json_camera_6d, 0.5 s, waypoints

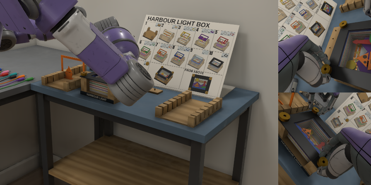R -90 -48 1353, -2 95 33, 26 -31 92, 19, tips 14 29 125, 23 64 125, 6 62 125, -10 40 60. L -140 -111 1524, -2 94 34, -99 2 -11, 17, tips 12 -32 123, 24 -64 125, 6 -63 125, -10 -42 56. Base. Camera 503, 2 -94 -34
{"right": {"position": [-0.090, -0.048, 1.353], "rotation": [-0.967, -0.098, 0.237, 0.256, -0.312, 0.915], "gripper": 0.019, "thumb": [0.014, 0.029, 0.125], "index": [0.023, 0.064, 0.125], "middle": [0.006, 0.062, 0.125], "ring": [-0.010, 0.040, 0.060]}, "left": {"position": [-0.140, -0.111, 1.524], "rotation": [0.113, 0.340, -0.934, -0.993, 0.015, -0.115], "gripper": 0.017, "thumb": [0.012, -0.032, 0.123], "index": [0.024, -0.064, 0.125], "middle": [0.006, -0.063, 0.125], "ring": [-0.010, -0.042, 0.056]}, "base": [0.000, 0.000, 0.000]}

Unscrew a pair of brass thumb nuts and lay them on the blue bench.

{"right": {"position": [-0.090, -0.048, 1.354], "rotation": [-0.845, 0.161, -0.510, -0.534, -0.294, 0.793], "gripper": 0.027, "thumb": [0.014, 0.026, 0.125], "index": [0.023, 0.067, 0.125], "middle": [0.006, 0.068, 0.125], "ring": [-0.010, 0.040, 0.063]}, "left": {"position": [-0.139, -0.111, 1.524], "rotation": [0.808, 0.215, -0.549, -0.589, 0.268, -0.762], "gripper": 0.014, "thumb": [0.011, -0.033, 0.123], "index": [0.024, -0.063, 0.125], "middle": [0.006, -0.063, 0.125], "ring": [-0.010, -0.042, 0.057]}, "base": [0.000, 0.000, 0.000]}
